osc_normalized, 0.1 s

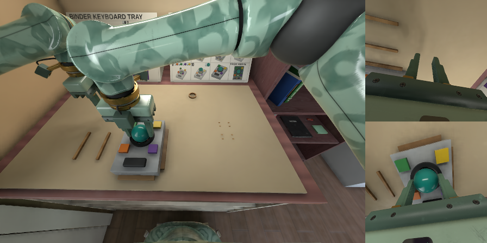R 410 123 69, -1 0 -100, -2 -100 0, 51. L 523 268 72, 0 -1 -100, 100 -2 0, 28. Base. Head 0 51. Camera 213 0 363, 63 0 -78, 0 -100 0

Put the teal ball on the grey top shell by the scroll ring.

[-0.004, -0.001, -0.010, 0.000, 0.000, 0.000, 0.25, 0.000, 0.000, 0.000, 0.000, 0.000, 0.000, 0.49, 0.000, 0.000, 0.000, 0.000, 0.000]
